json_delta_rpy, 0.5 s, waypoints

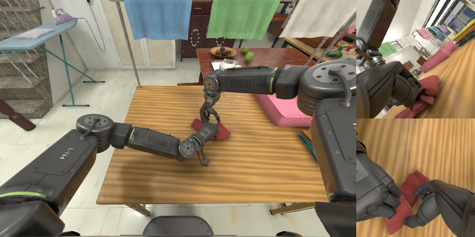R 534 -162 837, -38 -51 -77, 45 62 -64, 56, tips 12 5 104, 18 74 105, 3 74 106, -11 74 102, -23 74 92. L 480 -173 824, 49 -52 -69, -47 51 -72, 0, tips 17 -37 68, 15 -41 105, 5 -37 62, -9 -34 56, -19 -32 50. Base. Head 0 48. Camera 133 -1 1305, 67 0 -75, 0 -100 0

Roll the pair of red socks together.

{"right": {"position": {"x": 4.6, "y": -17.3, "z": 30.5}, "rotation": {"roll": 18.9, "pitch": -13.6, "yaw": -5.3}, "grip": 0.69, "thumb": {"thumb_x": 0.1, "thumb_y": 0.1, "thumb_z": 0.0}, "index": {"index_x": -0.1, "index_y": -0.7, "index_z": 0.1}, "middle": {"middle_x": -0.2, "middle_y": 0.2, "middle_z": 0.1}, "ring": {"ring_x": 0.0, "ring_y": 0.2, "ring_z": 0.0}, "little": {"little_x": -0.2, "little_y": 1.4, "little_z": -0.5}}, "left": {"position": {"x": 0.1, "y": 0.1, "z": 0.0}, "thumb": {"thumb_x": -0.1, "thumb_y": 0.1, "thumb_z": -0.1}, "index": {"index_x": 0.0, "index_y": 0.0, "index_z": 0.2}, "middle": {"middle_x": 0.1, "middle_y": 0.2, "middle_z": 0.6}, "ring": {"ring_x": -0.1, "ring_y": 0.8, "ring_z": 0.4}, "little": {"little_x": 0.1, "little_y": 0.0, "little_z": -0.1}}, "base": {"forward": 0.2, "left": 0.2, "turn_left": 0.0}}
